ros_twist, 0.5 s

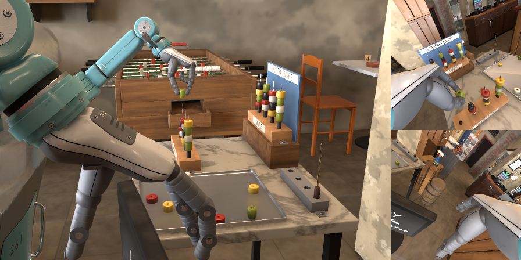R 431 -369 231, 0 0 -100, 100 0 0, 96, tips 15 -12 123, 21 106 124, 4 106 125. L 527 469 193, -1 -37 -93, -100 2 0, 6, tips 15 -30 124, 16 -57 126, 6 -45 62. Base. Camera 457 -692 447, 9 95 -31, 100 -9 -1

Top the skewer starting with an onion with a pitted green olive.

right_twist: {linear: {x: 0.000, y: 0.000, z: 0.000}, angular: {x: 0.00, y: 0.00, z: 0.00}}
right_gripper: {position: 0.096}
right_thumb: {thumb_x: 0.000, thumb_y: 0.000, thumb_z: 0.000}
right_index: {index_x: 0.000, index_y: 0.000, index_z: 0.000}
right_middle: {middle_x: 0.000, middle_y: 0.000, middle_z: 0.000}
left_twist: {linear: {x: -0.002, y: -0.026, z: -0.022}, angular: {x: 0.00, y: 0.00, z: 0.00}}
left_gripper: {position: 0.000}
left_thumb: {thumb_x: 0.000, thumb_y: 0.000, thumb_z: 0.000}
left_index: {index_x: 0.000, index_y: 0.000, index_z: 0.000}
left_middle: {middle_x: 0.000, middle_y: 0.000, middle_z: 0.000}
cmd_vel: {linear: {x: 0.000, y: 0.000}, angular: {z: 0.000}}
